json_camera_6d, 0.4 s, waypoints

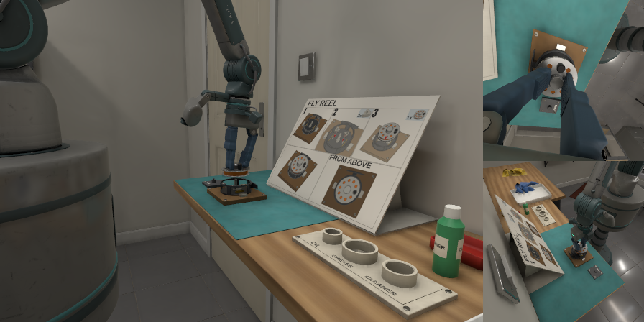R -26 9 828, -11 99 13, -90 -4 -43, 23. Base. Camera 248, 0 -98 -18
{"arm": {"position": [-0.026, 0.009, 0.828], "rotation": [0.423, 0.163, -0.891, -0.899, -0.043, -0.435], "gripper": 0.023}, "base": [0.000, 0.000, 0.000]}

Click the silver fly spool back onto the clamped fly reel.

{"arm": {"position": [-0.025, 0.021, 0.830], "rotation": [0.423, 0.165, -0.891, -0.899, -0.042, -0.435], "gripper": 0.000}, "base": [0.000, 0.000, 0.000]}
